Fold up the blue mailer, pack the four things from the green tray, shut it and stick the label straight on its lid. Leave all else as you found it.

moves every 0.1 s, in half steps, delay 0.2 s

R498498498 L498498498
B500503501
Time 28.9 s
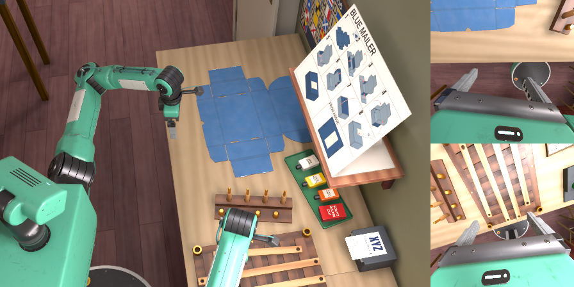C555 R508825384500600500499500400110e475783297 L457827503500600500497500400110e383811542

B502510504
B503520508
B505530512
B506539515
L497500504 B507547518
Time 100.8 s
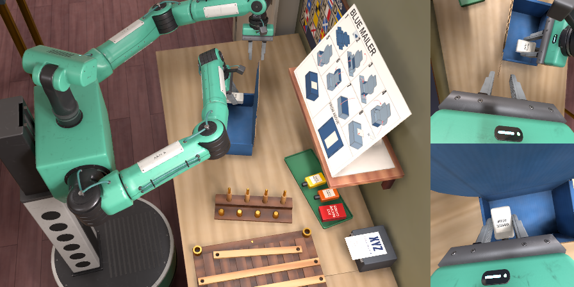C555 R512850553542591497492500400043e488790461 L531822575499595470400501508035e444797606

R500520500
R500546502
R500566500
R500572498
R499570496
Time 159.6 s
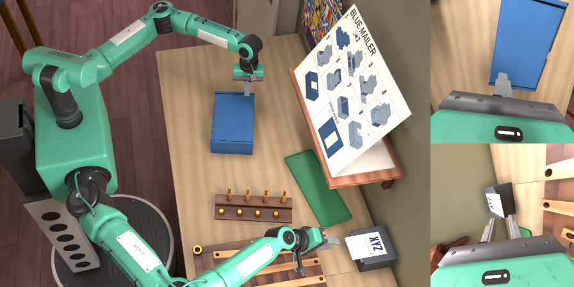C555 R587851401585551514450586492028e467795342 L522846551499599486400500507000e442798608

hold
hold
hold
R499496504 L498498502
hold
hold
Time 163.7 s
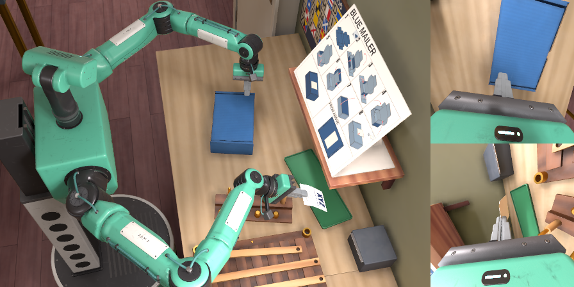C555 R563835442586550508450587496000e476788352 L522846551499599486400500508000e442797608

R421500610500506500500e554472603
R423498610500506500500e552480615
R427498611500506500500e547486618
R429500611500504500500e540490627
R429500611500504500500
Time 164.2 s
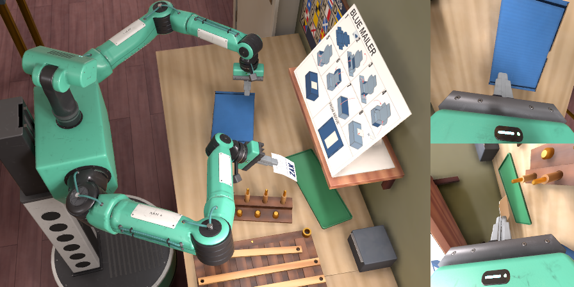C555 R542835472587550503450587498000e490782377 L522846552499599486400500508000e442797608

R429498611500506500500
R431498611500506500500
R431500611500506500500e504506638
R429498611500506500500e485482645
R429498611500504500500e466464647
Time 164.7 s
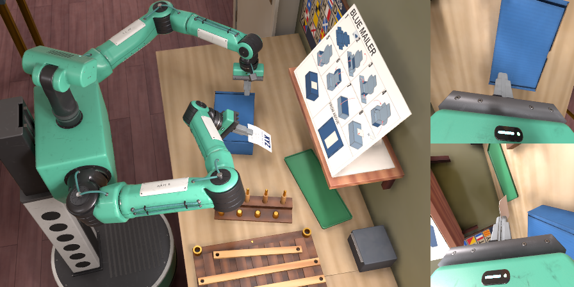C555 R523835503587550498450587501000e498781414 L522846552499599486400500508000e442797608

R432498607500504500500e460476636
R442498591500504500500e457478613
R458500567502504500500e462482581
R477498533
hold
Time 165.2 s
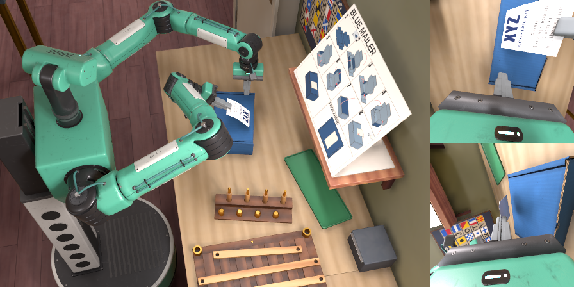C555 R505835531587550493450587503000e489775451 L522846552499599486400500508000e442797608

hold
hold
hold
hold
hold
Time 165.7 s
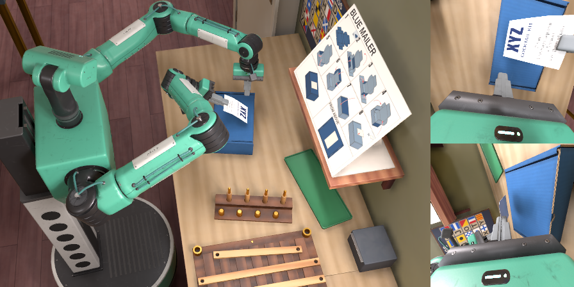C555 R504835534586550493450587504000e486774456 L522846552499599486400500508000e442797608

R497500493
hold
R499498496
hold
hold
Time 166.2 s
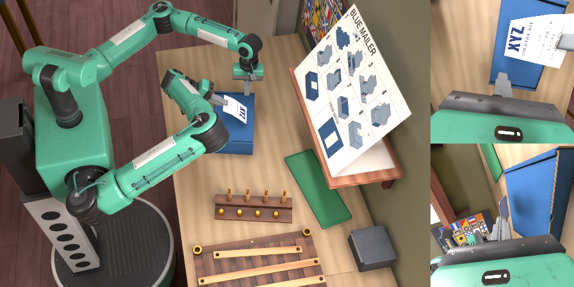C555 R503836534586550494450587504000e486774456 L522846552499599486400500508000e442797608

R497522495500502500500 L495502479
R493548493500504500500 L492506456
R489558494 L490512432
R486554498 L486518417
R484548498 L484526417
R482540497 L488530433e522512475
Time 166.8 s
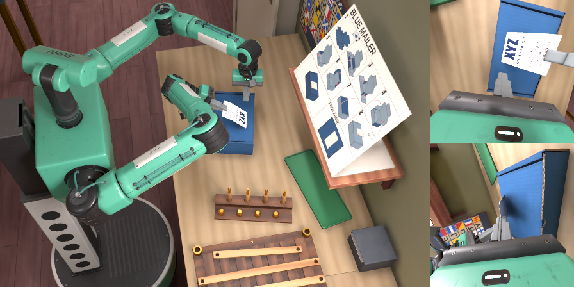C555 R502844533586550492450587504000e487779459 L521848544499599486400500507000e445798605

R484532500 L493534463e512512486
R490526501 L496534487
R494514499 L498528498
L498516500
L498510498
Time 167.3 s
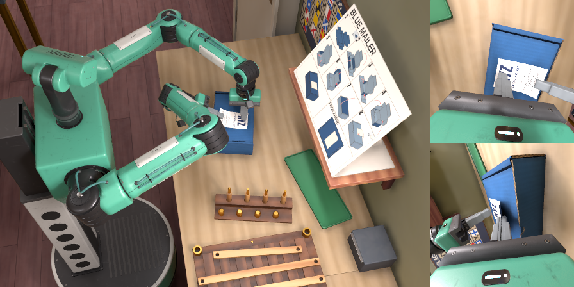C555 R499855533586550492451587504000e487785463 L518857530499599486400500508000e449802600

L498510498
hold
hold
R498498498502500502512
L498508498
